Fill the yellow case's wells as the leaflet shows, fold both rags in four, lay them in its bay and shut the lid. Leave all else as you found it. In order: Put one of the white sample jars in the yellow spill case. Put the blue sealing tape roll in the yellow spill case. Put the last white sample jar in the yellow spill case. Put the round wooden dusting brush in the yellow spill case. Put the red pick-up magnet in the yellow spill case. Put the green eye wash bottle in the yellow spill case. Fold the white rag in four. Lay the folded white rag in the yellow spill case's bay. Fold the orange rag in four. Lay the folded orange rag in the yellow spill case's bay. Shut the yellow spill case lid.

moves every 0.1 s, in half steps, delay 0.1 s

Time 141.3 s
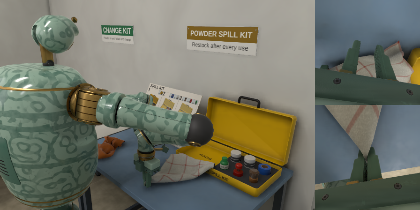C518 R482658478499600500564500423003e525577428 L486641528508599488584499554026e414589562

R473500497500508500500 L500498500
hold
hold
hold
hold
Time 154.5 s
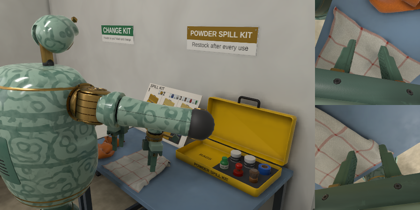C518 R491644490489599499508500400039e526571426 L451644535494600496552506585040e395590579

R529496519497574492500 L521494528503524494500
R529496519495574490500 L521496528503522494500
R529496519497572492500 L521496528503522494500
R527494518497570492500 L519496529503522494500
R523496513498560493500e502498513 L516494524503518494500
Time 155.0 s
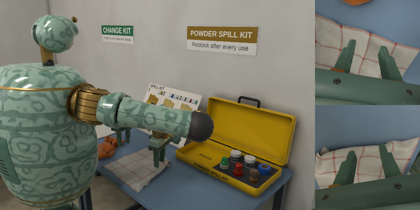C518 R500643495497600501441499419039e526573429 L457643543498600499570502572040e394590579

R517496511500544494500e502496510 L512496517501512496500
R509498505498524496500 L504498507501506499500
hold
L500498500
hold
R500500503500498500490
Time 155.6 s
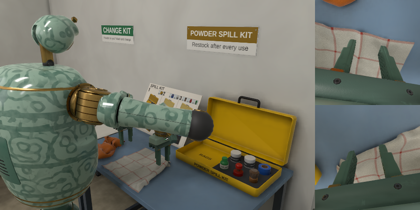C518 R502643497500600500425500433039e526573430 L458643545500600500574500568040e394590579

R511506524500496500500
R520512549501494501500
R526518569501492501500
R530522576500490500500
R529518569500490500500
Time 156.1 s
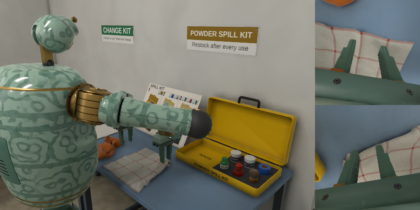C518 R507646508499600500429500429029e527576442 L458643545500600500574500568040e394590579

R523514555501492499500
R512506531
hold
R500498500
hold
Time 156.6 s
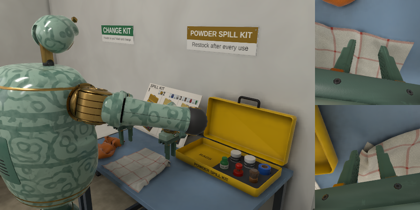C518 R511649518500600500432500426029e526577449 L458643545500600500574500568040e394590579

hold
hold
R505516494500494500480 L503522489
R510534490500488500470 L504546479500498500500
R507542493500492500500 L505558474500496500500e502546472
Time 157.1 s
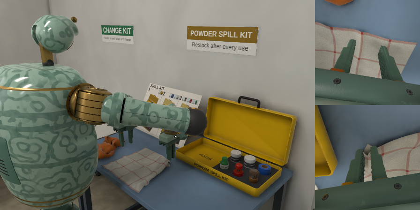C518 R512652517500600500436500423000e525579448 L459648543500600500573500568040e395594577

R500542500 L505560474499496499500
R490530507 L502546480
R485516513 L500532489
R485508513 L501524493
R490506510 L500522497
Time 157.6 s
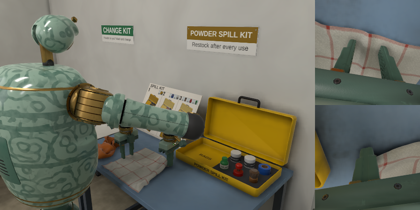C518 R510660519500600500436500423000e524583452 L460660538500600499572500569040e394602571

R495508506
R497510500 L499502499
R501506499
R503506497
R511506494 L500502500
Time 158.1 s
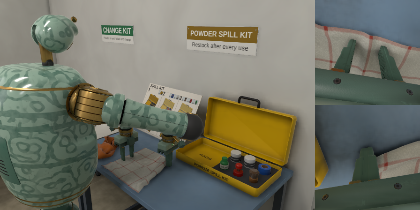C518 R510661520500600500437500423000e523584452 L460661538500600500572500569040e394603570

R521506489
R531506488
R539506488
R545506487
R545506487
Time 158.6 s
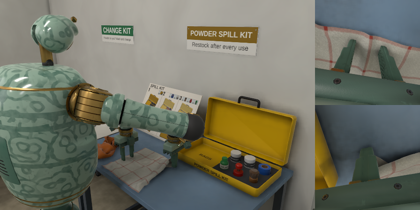C518 R518661518500600501437500423000e524583449 L460661538500600500572500569040e394603570

R538506489
R531506491
R521504492
R511498494
R506478497
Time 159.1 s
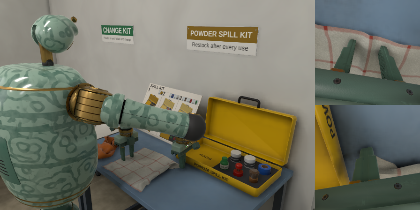C518 R525661516500600500436500423000e525582447 L460661538500600500572500569040e394603571

R500454497500500500540
R486446492
R470448482
R451456467499504499500e508472471
R435462455499510499500
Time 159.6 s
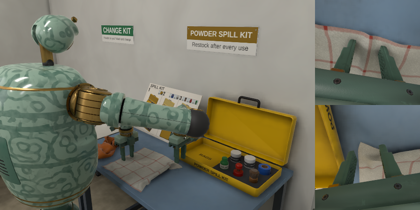C518 R519648512500600500436501423040e527575442 L460661538500600500572500569040e394603571

R425474446499514501500
R422486443500514503500
R432492450499514501500
R449494463499510501500
R470498480
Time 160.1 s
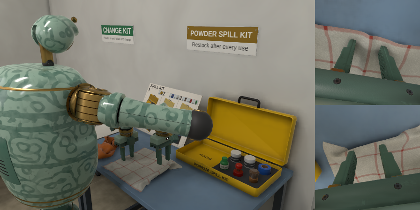C518 R500643498500600500427501432040e527574432 L460661538500600500572500569040e394603571

hold
hold
hold
R496512507
R486534517 L499504499
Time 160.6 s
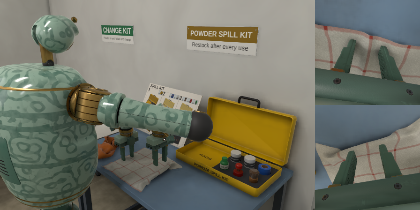C518 R499645498500600500427500432040e526575433 L460661538500600500572500569040e394603571

R480552527500496500500
R477562530
R479556525500496500500
R486540517
R493530510
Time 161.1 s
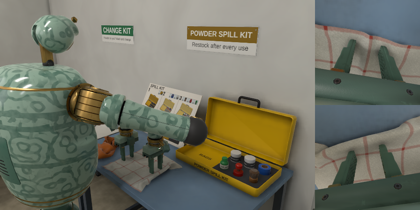C518 R494659505500600499429499430040e524584443 L460661538500600500572500569040e394603571

R497530503
R497524500
R497520497 L500506500
R500514497499498501490 L501506501500498500490
R500508497 L500506503
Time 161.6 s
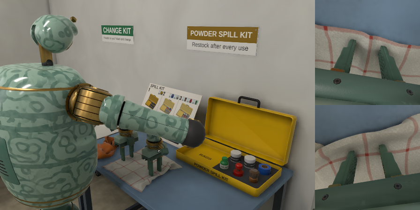C518 R493661506501600500429501430036e524585443 L460661538500600500572500570031e394603570

R498506496500500503490 L499504501500500500490
R498506496500500503490
R497504497499500501490 L500504500500500500490
R500504497499500501490
R500504497499500501492 L499504501500500500494
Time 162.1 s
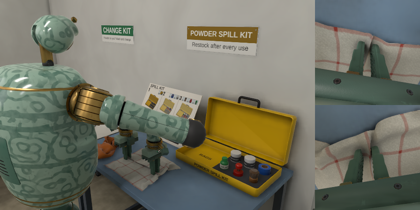C518 R493661505500600500429501429011e524585443 L460661538500600500572500570012e394603571

R499504499499500501495 L500504500500500500494
hold
R500504497
L499504501
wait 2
R510480510 L510478510
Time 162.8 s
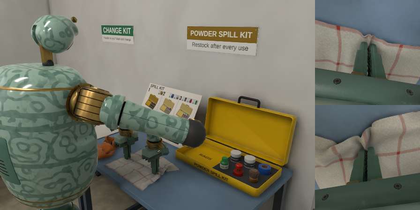C518 R493661505500600500429500429003e524585443 L460661538501600500572500570003e394603571

R523452522 L523452522
R532430533 L533430532501500501495
R535422539 L538420536501498501500
R537418540 L541418538
R537418540 L541420538
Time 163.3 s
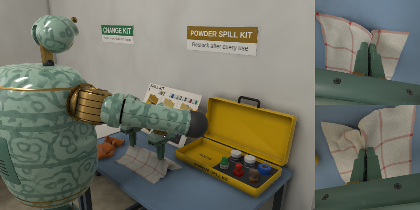C518 R502642514500600500429500429002e526576447 L469643547500600500571500570002e401590574

R538420541 L541420538
R538428539 L538426536
R520452522499500501500 L522452521
R500482500496500504500 L500482500
R477516475493500504500 L475516477
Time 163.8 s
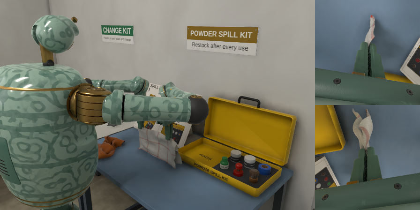C518 R509627521498600498429497429002e527568452 L476628553500600500571500570002e406579574

R458540457494502503500 L458538457e478534506
R449544449496502504500 L449544449
R448538448496500504500 L448538448
R450540450495498506500 L450542450
R455546455495500506500 L455548455
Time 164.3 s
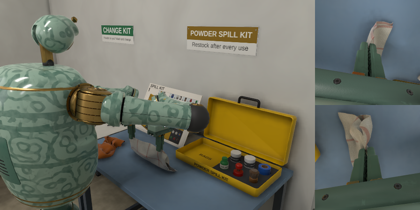C518 R496639508494600493429491430002e527575446 L463639541500600501571499570002e400588576

R456552456495500506500e495524485 L456552456
R458552457496500504500 L458552457
R461546463496500504500 L461546460
R464540466496500504500 L464540466499500501500e483536489
R467536468 L467536468
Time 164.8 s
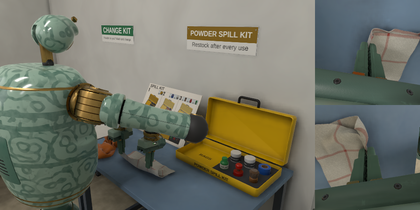C518 R485652498489599489430485431002e525582442 L452652530500600500571500570002e394598574

R469532468499500501523 L469532468500500500524
R471530470497500503500 L471530470
R474526475 L472526474
R485514486 L484514485
R494502495
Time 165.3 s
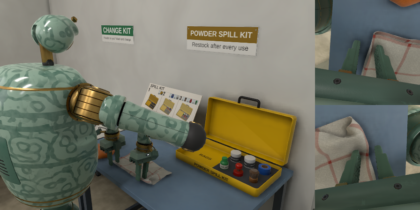C518 R478659491488599488430483431025e523587439 L445659523500600500571500571026e392603572

hold
R500496500 L500496500
R500476500 L500474500
R500454503500500500518 L497450503
R502446516500496500500 L493436516
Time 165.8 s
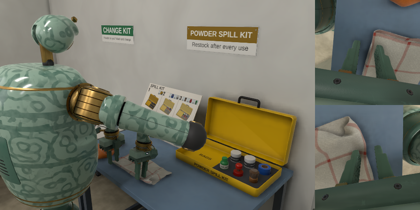C518 R478654491488599488430483431042e524585439 L445654523500600500571500571026e393599574

R504448528501486501500 L484432534
R502464530504464501500 L471436560e462454546
R502484527506442500500 L461442582499502501500e435460551
R504492531508430500500 L455444595e421456552
R505494538510428501500 L453442599501502501500e415452546
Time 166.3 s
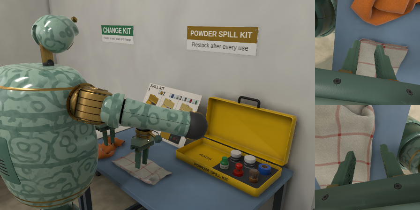C518 R479646499492599489464487408043e526579448 L437636541500600500572500570026e380586587

R507494542508430500500 L452442598501504501500e413454536
R507494545508428500500 L452442600
R506494547508428500500 L453444599500502503500
R506492547511430500500e495472537 L456448593
R506492547511430500500 L464456576501502501500
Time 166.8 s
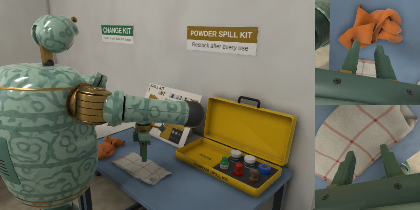C518 R481644512499600494531495405043e525572459 L424621568500600500573500568026e357574594

R504494545508432500500 L473468555
R504496537507444501500 L487484529
R504496525506458500500 L495494509
R502496513503478500500
R500498503503494500500 L499500499500500500500
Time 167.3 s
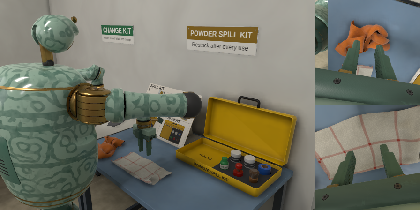C518 R482643520500600499570499429043e524569465 L421617575500600500574500567026e351571594

R500498500
hold
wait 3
L500500497
hold
hold
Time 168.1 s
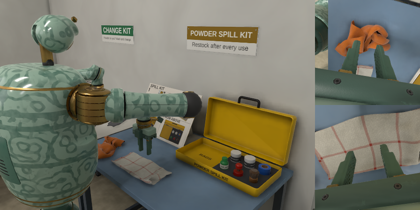C518 R482643520500600500570500429043e524569465 L421617575500600500574500567026e352571594

L500498500
hold
R500514500500500500507
R500540500500502500500
R501556501500504500500
R503562503500504500500
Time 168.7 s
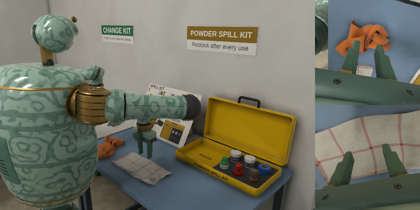C518 R482651521500600500569500428050e523573465 L421617575500600500574500567026e352571594

R500556503
R500542500500502500500
R500532500
R500528500
R500526497
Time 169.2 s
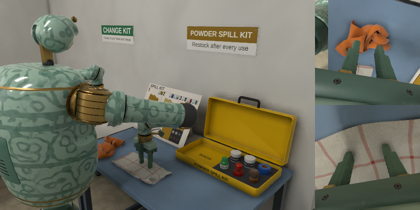C518 R482661521500600500568500427050e521579466 L421616575500600500574500567026e352571594

R500520497
R500514497499500501490
R501510499499500501490
R501506499500500500490
R500506497500500500490
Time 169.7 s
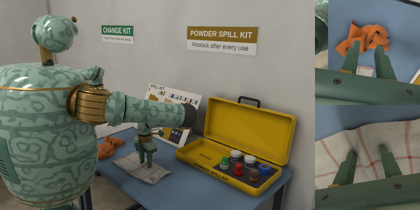C518 R482661522500600500568500427031e521579466 L421617575500600500574500567026e352571594

R500506497499500501490
R500504497499500501490
R501504499500500500490
R500506497500500500490
R500506497499500499494
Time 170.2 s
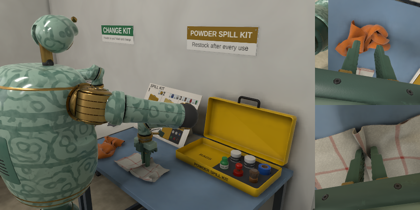C518 R482661522500600500568501427013e521579466 L421617575500600500574500567026e352571594

R501504499499500499494
hold
hold
R501472499
R501440499
R500412500500500500495
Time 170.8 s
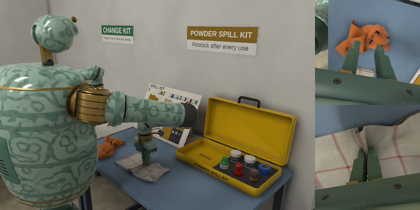C518 R483656521500600500568500427004e522576466 L421617575500600500574500567026e352571594

R500396500
R500390500499500501500
R503392497499504501500
R511408491503522500500
R522428485506542500500
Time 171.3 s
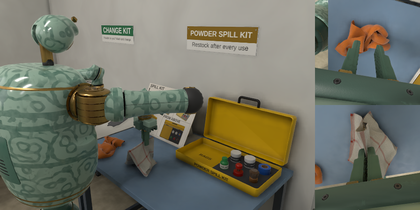C518 R483628521500600501566501424003e525561461 L421617575500600500574500567026e352571594

R531452479511564500500
R536472476513582498500
R542486473513588498500
R544494470516588498500
R543498469516588498500e503506445
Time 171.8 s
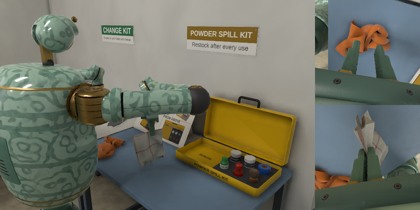C518 R493619515505599511501511401003e528562445 L421617575500600500574500567026e352571594

R542496471516588498500
R540496478513586498500
R545498482513584498500
R562500487510564498500
R583502493507540498500
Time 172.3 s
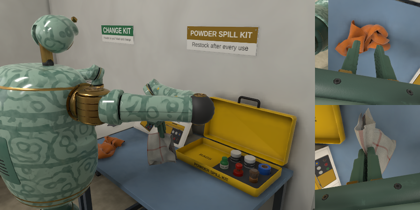C518 R506618508518597515430524433003e528564434 L421617575500600500574500567026e352571594

R596504509504520498500
R601508527
R595516543503500494500
R583524549507500490500
R572534549510500487500
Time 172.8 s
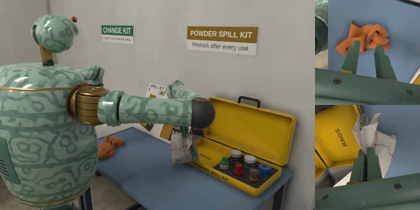C518 R532622515522596516422527443003e528566435 L421617575500600500574500567026e352571594

R565544548510498487500e500520533
R558552546510498487500
R554554542508498488500
R551556540508498488500
R546556538508498491500
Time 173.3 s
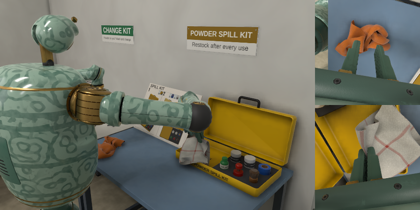C518 R550635527531592523425539446003e527573444 L421617575500600500574500567026e352571594

R545554537508498491500
R545552537507500490500
R543546536505500491500
R539540534505498494500
R539534534505498494500
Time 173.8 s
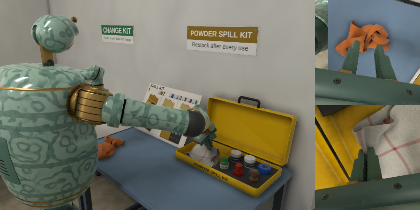C518 R563649537538589527428546448003e523583455 L421617575500600500574500567026e352571594

R535532530503500494510
R522532521501498496509
R509532511501498499511
hold
R494512500
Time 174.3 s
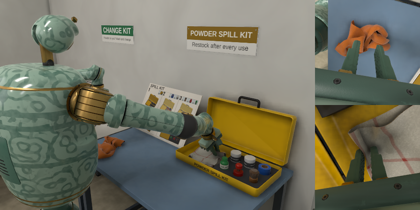C518 R570657542540587530430550449022e520587463 L421617575500600500574500567026e352571594

R494510500
R493504499
R489488495
R486470492
R484448488
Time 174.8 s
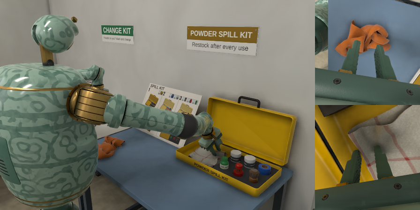C518 R569655541540587529430549449024e521585460 L421617575500600500574500567026e352571594

R481438485e520460467
R484444488
R487458490
R491478495
R497492497500500500500
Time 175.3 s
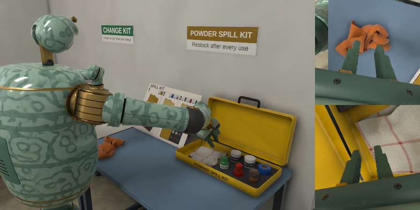C518 R565641538540587530430550449024e525578453 L421617575500600500574500567026e352571594

hold
hold
R470500499499498504514 L497518492497500497500
R436500500499496507500 L494540483494500495500
R407500503497494509500 L488564475490500490500
